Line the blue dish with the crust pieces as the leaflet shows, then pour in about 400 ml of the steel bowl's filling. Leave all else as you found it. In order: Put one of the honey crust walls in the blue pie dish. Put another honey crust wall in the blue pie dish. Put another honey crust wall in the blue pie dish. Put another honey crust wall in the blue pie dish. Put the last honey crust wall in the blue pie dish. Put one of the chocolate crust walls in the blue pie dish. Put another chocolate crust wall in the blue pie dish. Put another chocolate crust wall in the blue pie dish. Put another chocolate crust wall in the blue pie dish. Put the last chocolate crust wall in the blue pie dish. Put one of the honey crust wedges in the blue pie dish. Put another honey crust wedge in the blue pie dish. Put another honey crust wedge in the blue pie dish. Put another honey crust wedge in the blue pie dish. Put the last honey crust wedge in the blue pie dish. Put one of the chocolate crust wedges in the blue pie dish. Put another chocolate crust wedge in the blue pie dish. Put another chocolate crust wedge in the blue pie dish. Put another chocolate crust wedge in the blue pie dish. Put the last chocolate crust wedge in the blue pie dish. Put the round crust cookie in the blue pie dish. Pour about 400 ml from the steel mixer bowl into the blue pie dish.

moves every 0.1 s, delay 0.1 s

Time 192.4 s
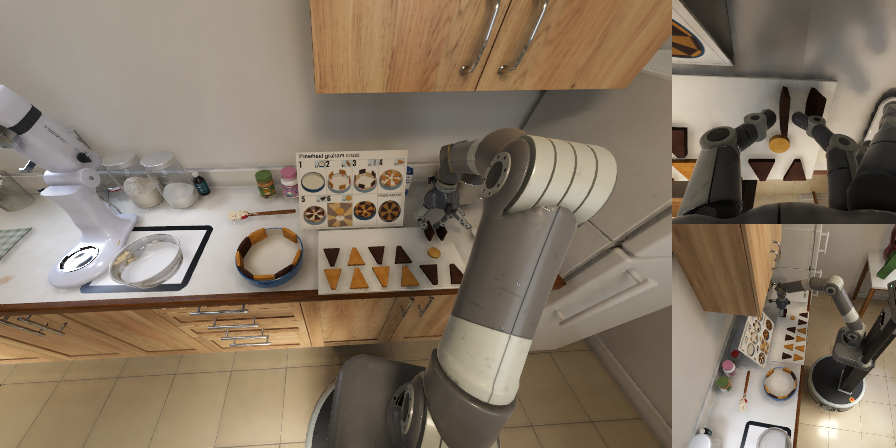C547 R589655394505600500600495505021t500477676i530625657m500521679r470622659e564542307 E511547

R500501500
hold
hold
hold
Rt500505500m500494499r500502498
hold
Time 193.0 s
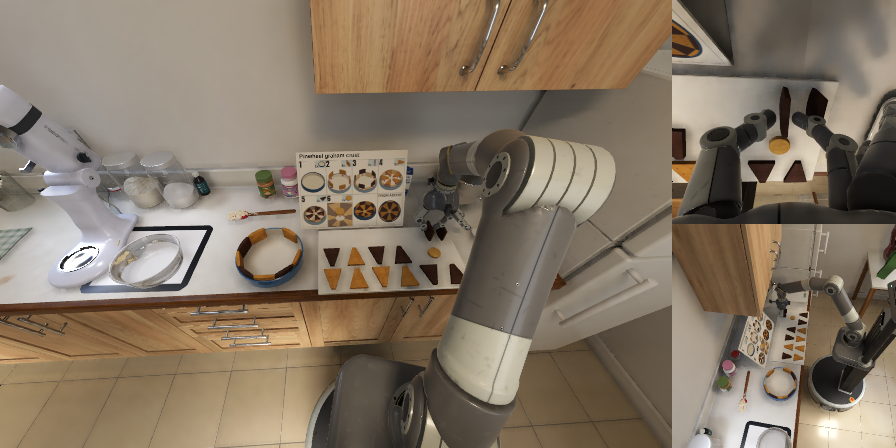C547 R589655393505600500600495505021t500477676i530625657m500521679r470622659e564542308 E511547

Rt500505500m500494500
Rt500505500m500496500
Rt500502499i500499501m500497499
Rt500504498i500494505m500492496r500500499
Rt500506497i500493506m500488495r500495504
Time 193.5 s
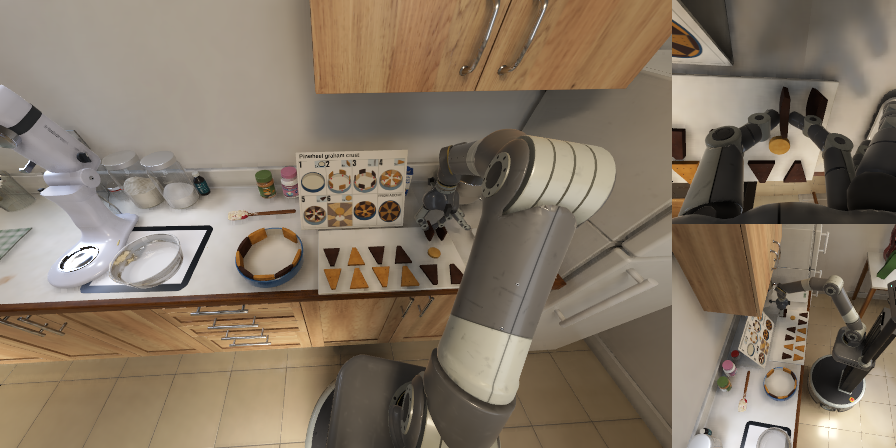C547 R589655393505600500600495505010t500482676i530624657m500516678r470621660e564542308 E511547

Ri500492506m500490496r500493506
R500493500t500507497i500492506m500490496r500494505
R500483500t500507498i500492506r500495503e501495493
R496471499500498500500i500492505r500496503
R490461498500493500500i500492505r500498501
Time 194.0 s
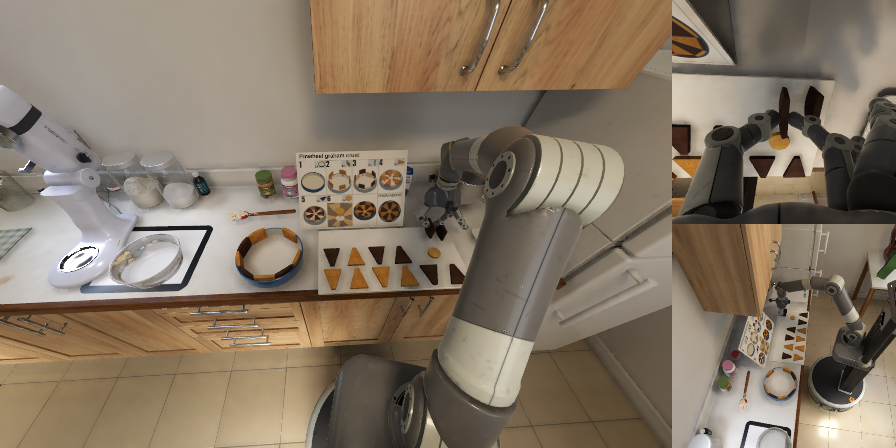C547 R589650393505600500600495506008t500483675i530612667m500514677r470609670e564541306 E511547

R477465497500482500500i500492505r500501499
R461483495500469500500i500492505
R451497494499461500500i500492505r500497502
R449500493499459500500i500493504r500495503
R449500493500459500500
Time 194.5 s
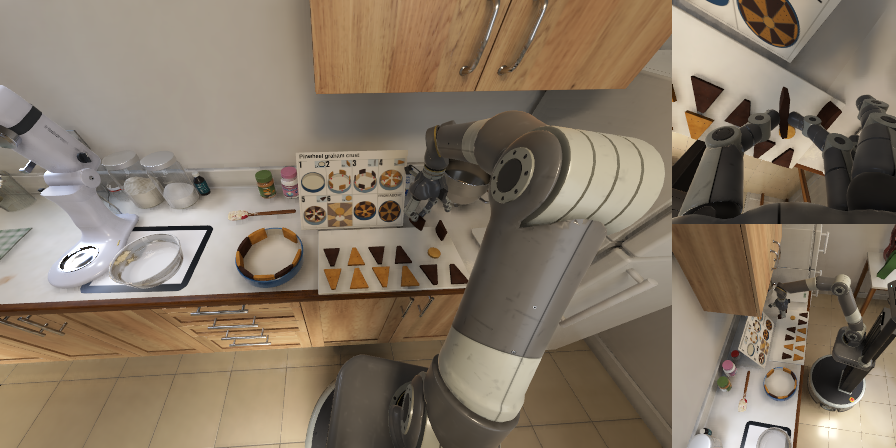C547 R570639391504600503584495554008t500483676i530600674m500514677r470607671e559535298 E511547

R449499492500459500500
R449500493499459500500
R449500493499459500500r500498501
R450500493500459501500
R449500493500459501500
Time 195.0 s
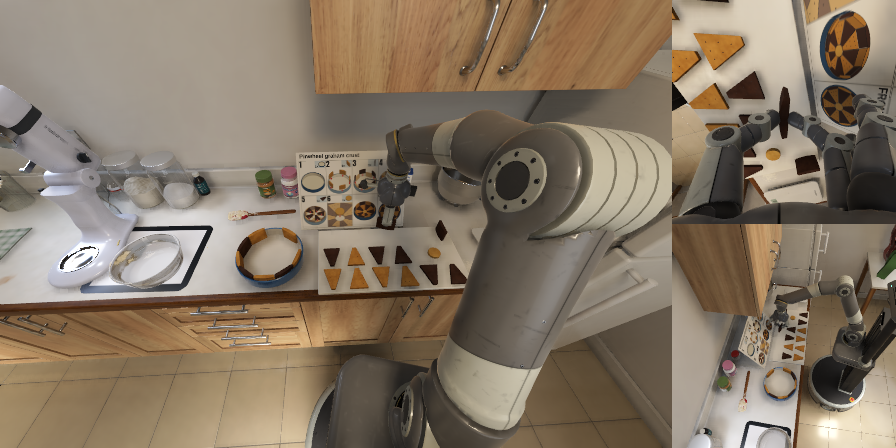C547 R542639387502600505518495598008t500483676i530597676m500514677r470602673e553532293 E511547

R449500493500459500500r500498501e498502503
R449500493499459500500
R450500493499459500500
R449500493500459501500
R450500494500459501500r500498501
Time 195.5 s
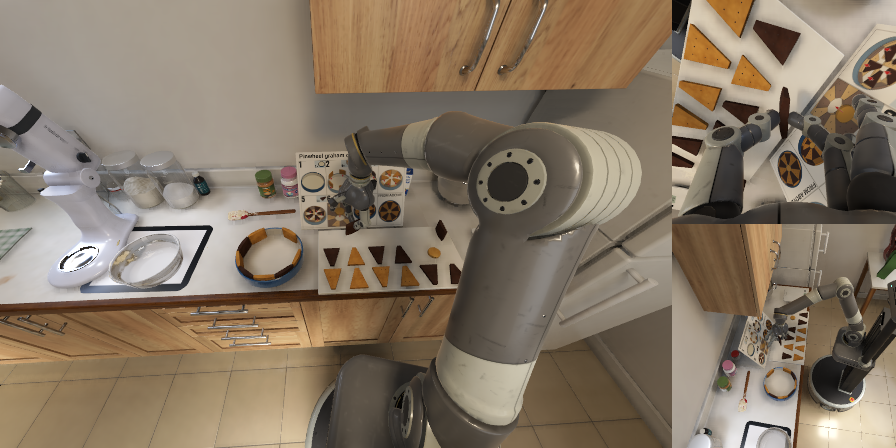C547 R513639383498600504441496581008t500483676i530597676m500514677r470601674e551533295 E511547

R450500494500459500500
R449500494500459500500
R448500493500460501500
R450500493500460501500
R451500493500460500500
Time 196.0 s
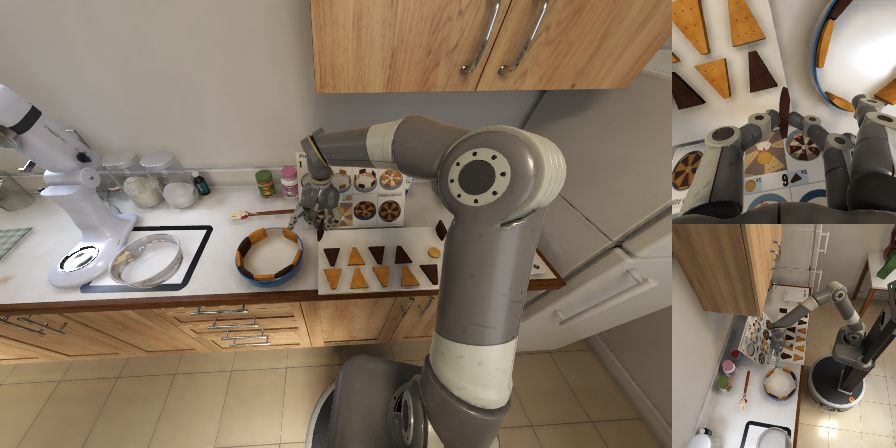C547 R484639379495600501401495514008t500483676i530597676m500514677r470599675e547538304 E511547

R457502494500466500500
R468506496500475500500
R481507497500484501500
R492507499500493501500
R499505500
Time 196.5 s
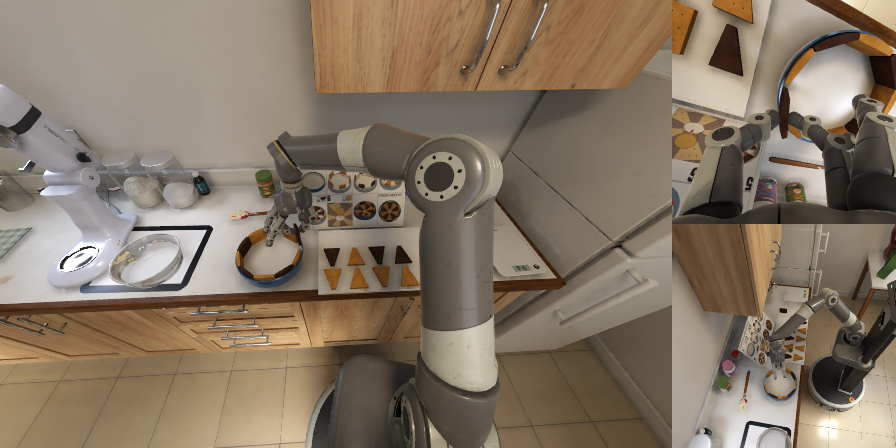C547 R466642377496600498407495465008t500483676i530597676m500514677r470599675e540545314 E511547

hold
hold
hold
hold
R502502500501501499500
R503505500502501499500
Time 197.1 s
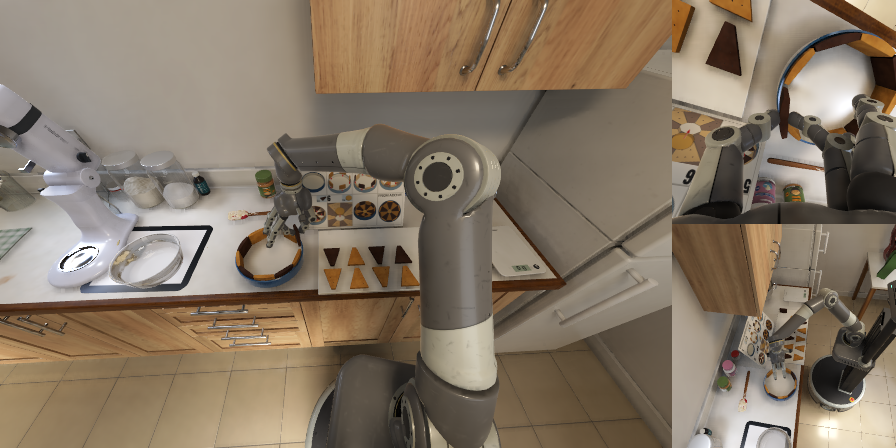C547 R466643377495600498407495464008t500483676i530597676m500514677r470599675e540545314 E511547

R502506499
R501506500
R499506499
R497505499
R496504498
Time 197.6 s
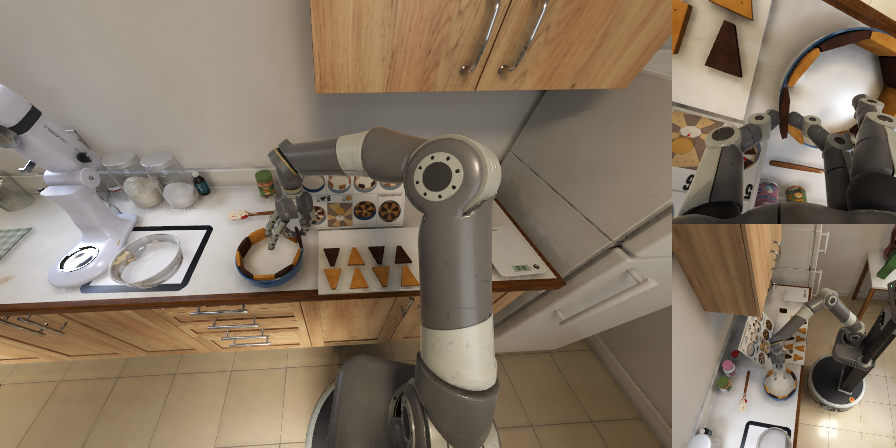C547 R467646377496600500406497465008t500483676i530597676m500514677r470599675e540545314 E511547

R497504499
R498507499
R499511499
R500515500
R501517500e501507508
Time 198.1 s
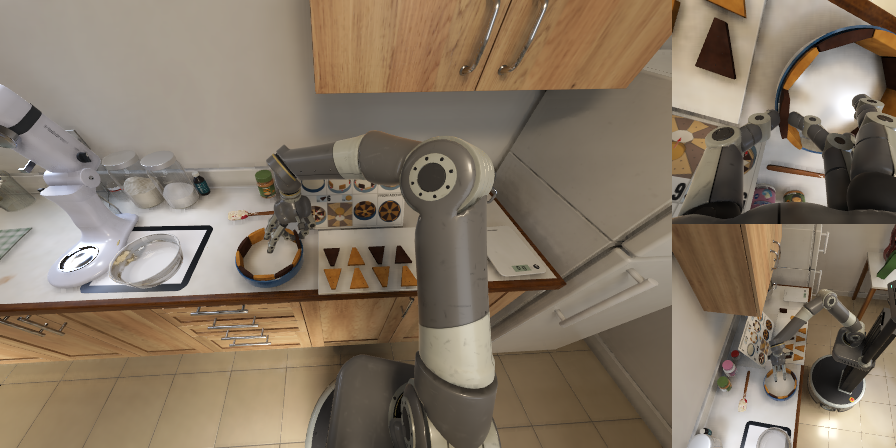C547 R466650376496600500406497465008t500483676i530597676m500514677r470599675e539546316 E511547

R501514500e502506507
R501510500
R501507500
R501504500
hold
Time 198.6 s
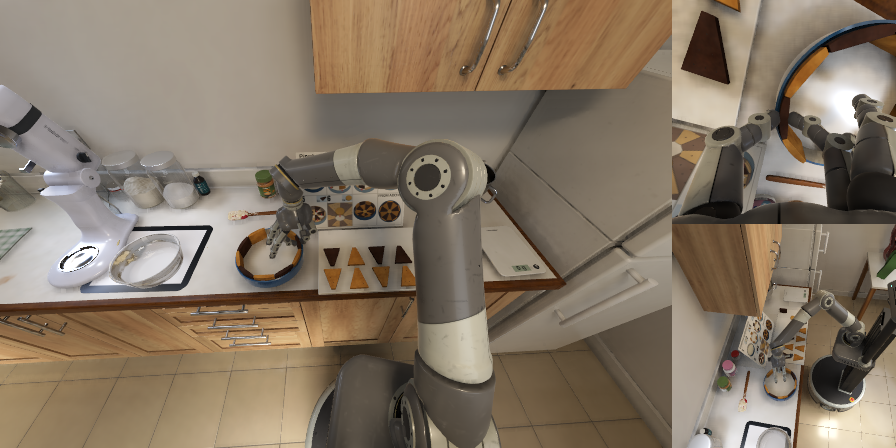C547 R466657376496600500406497465008t500483675i530597676m500514677r470599675e539549319 E511547

hold
Rt500503499m500495499
Rt500499500m500499500
Rt500498500m500501500
Rt500497500m500503500
Rt500496500m500504500
hold
R500500500i500502499r500502499
Ri500514492r500513492
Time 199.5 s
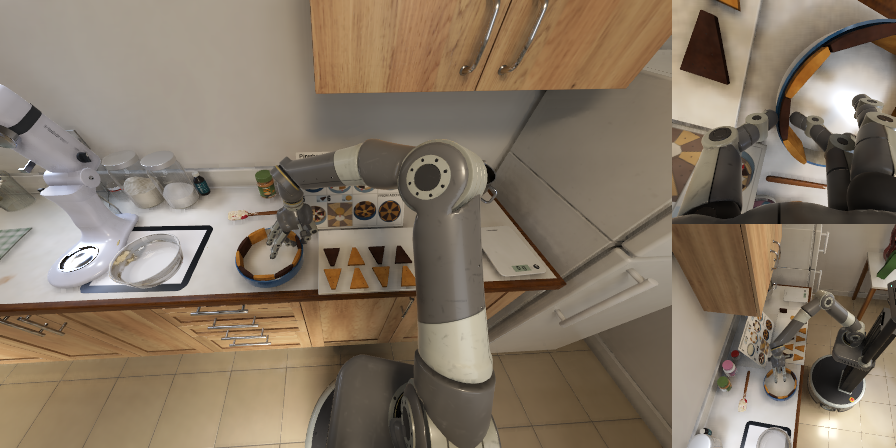C547 R466657376496600500406497465017t500479676i530597676m500519678r470599675e539549319 E511547

R500494500t500499500i500520487m500501500r500515490
R500485500t500499500i500520487m500501500r500515490
R507477500500505499500i500514490m500501500r500514489
R519475499500514499500i500509493m500501500r500511491
R533480499500524500500
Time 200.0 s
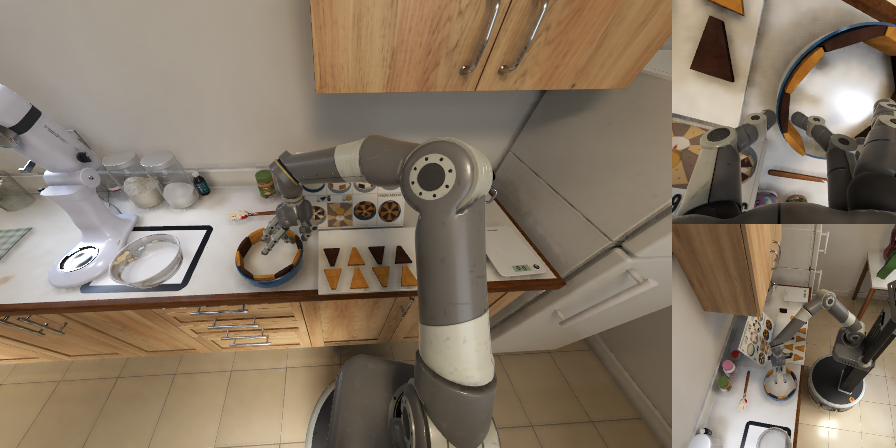C547 R467651376497600500405497468019t500477676i530620661m500520678r470617663e540547316 E511547

R547491499499533501500i500502498r500504497
R555498499499538501500i500502498
R557500499499540500500
R556500499500541500500i500503497
R556500500500540500500
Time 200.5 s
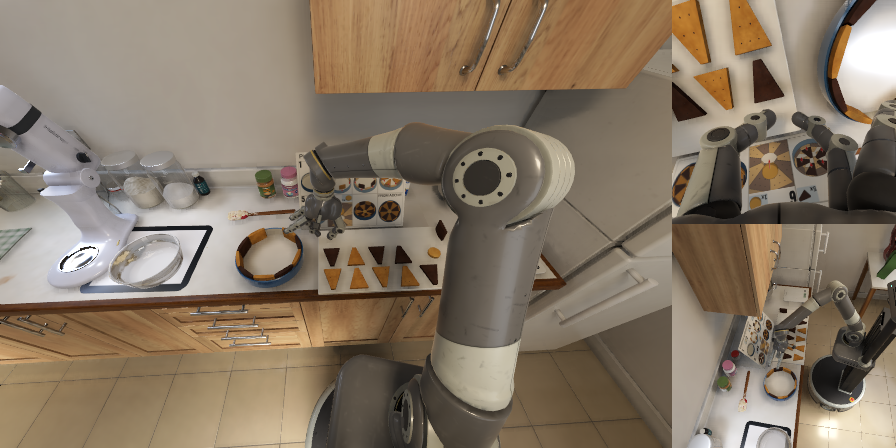C547 R493646376496600502405496531020t500477676i530622659m500521678r470625657e548536302 E511547

R556500500499540500500
R555500501499540500500
R555500503500540500500
R555499505500540499500
R556500506500540499500
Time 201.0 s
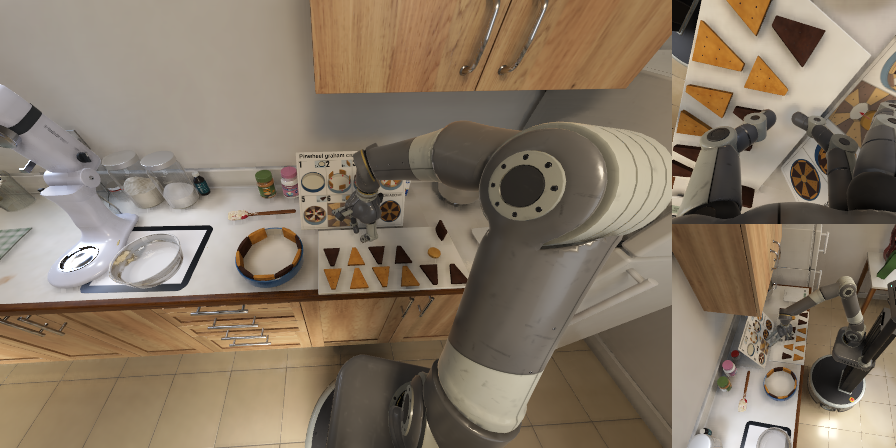C547 R524646377498600505455495589020t500477676i530622659m500521678r470625657e552531291 E511547

R555500508500540500500
R555499510500540500500e512502504
R555500511500540500500
R554500512500540500500
R553500514500539499500
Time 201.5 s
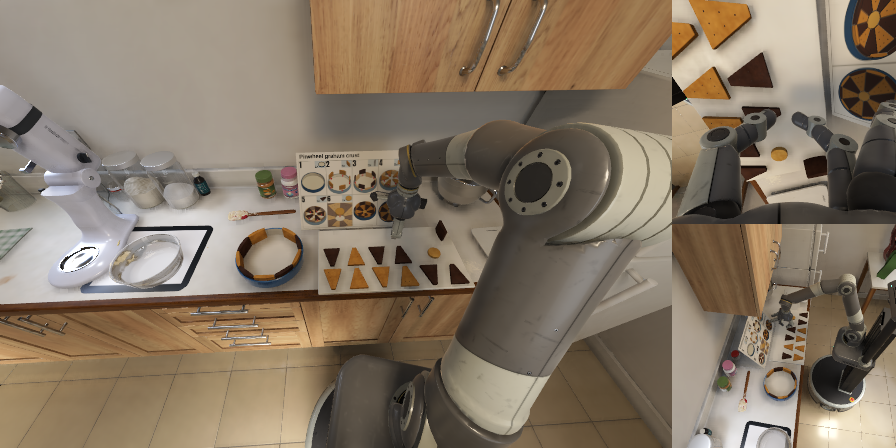C547 R555646381501600504533496594020t500477676i530622659m500521678r470625657e557532291 E511547

R554500515500539499500
R554500515501539499500
R552500515501539499500
R550500514501538499500
R543501513501532499500
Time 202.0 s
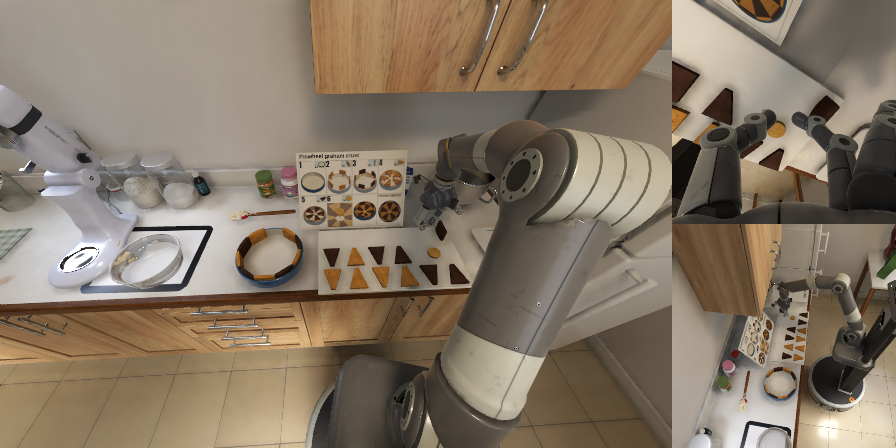C547 R585646389504600502590496544020t500477676i530622659m500521678r470625657e563537300 E511547

R533501509500523499500
R521501506500514499500
R510502503501507499500
R504502501501503500500
hold
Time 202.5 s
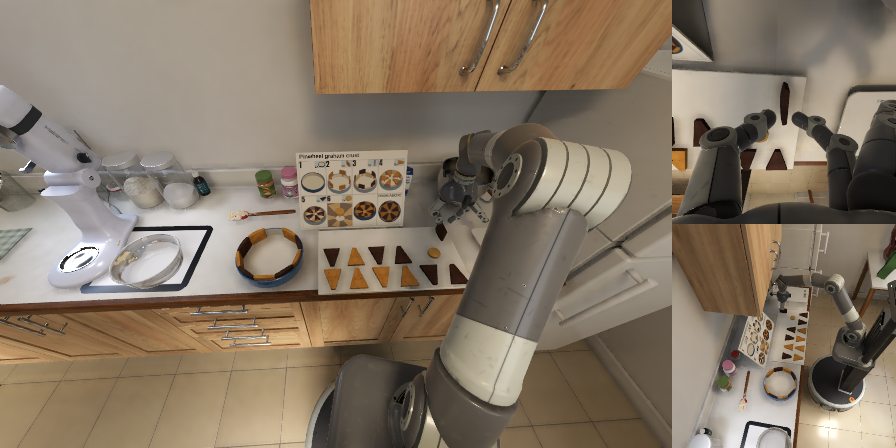C547 R601647394505600500600495505020t500477676i530622659m500521678r470625657e567543307 E511547

hold
hold
R499504500
R500509500
R501513501
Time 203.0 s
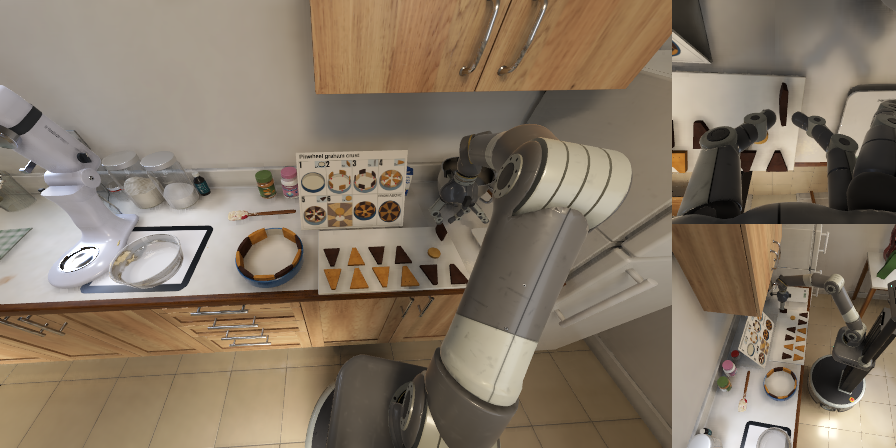C547 R601648394505600501600495505020t500477676i530622659m500521678r470625657e568543307 E511547

R500514501
R500512500
R500509500
R500505500
R500503500
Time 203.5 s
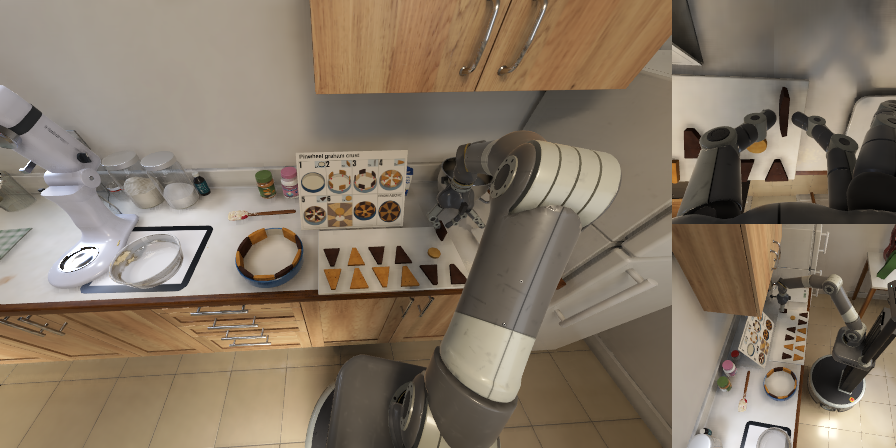C547 R602655394505600500600495505020t500477676i530622659m500521678r470625657e568545309 E511547

hold
hold
hold
Rt500505500i500503498m500495500
hold
Rm500495500
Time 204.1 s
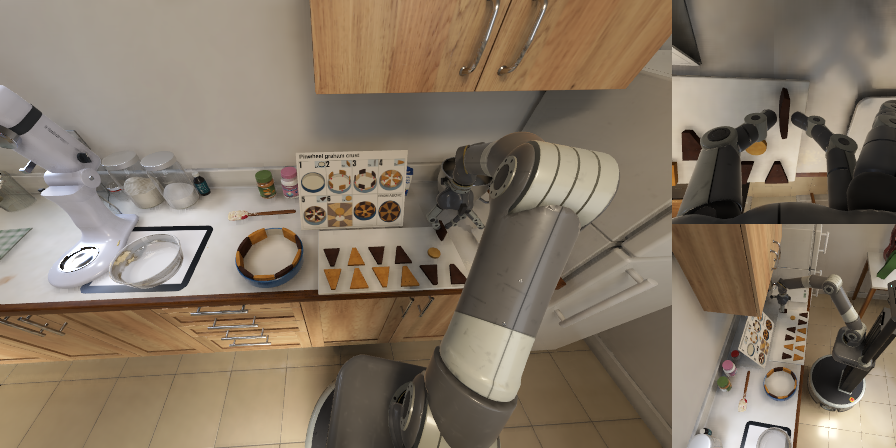C547 R602655394505600501600495505016t500479676i530623658m500519678r470625657e569545309 E511547

Rt500505500m500495500
Rt500502499i500500501m500496498r500499501
Rt500505498i500495505m500492497r500496503
Rt500507497i500493506m500489495r500493506
Ri500491508r500493506
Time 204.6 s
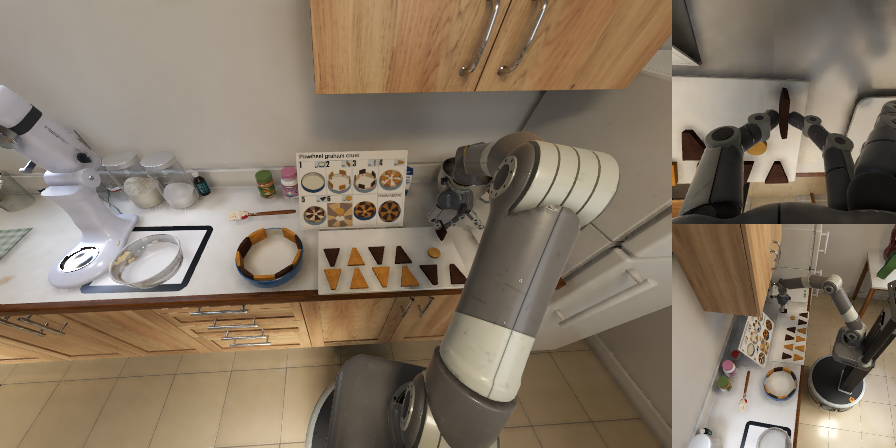C547 R602655394505600501600495505009t500482675i530622659m500515678r470622659e568545309 E511547

R500493500i500491507m500489496r500492506
R500482500i500493505r500492506
R494471498500495499500r500492506
R484465495500486500500i500496503r500492505e494487483
R471471493499476500500i500495503r500492505e493485480
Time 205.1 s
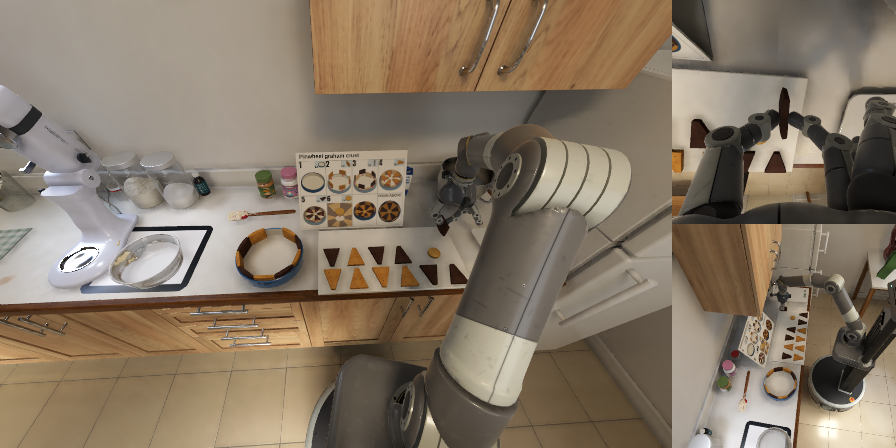C547 R599646394505600501599495511008t500483675i530610669m500514678r470611668e567542306 E511547

R461486489499465500500
R453497488499459500500i500498501r500494503
R451500487500457500500i500497502
R451500487500457500500
R451500487499458500500r500496502
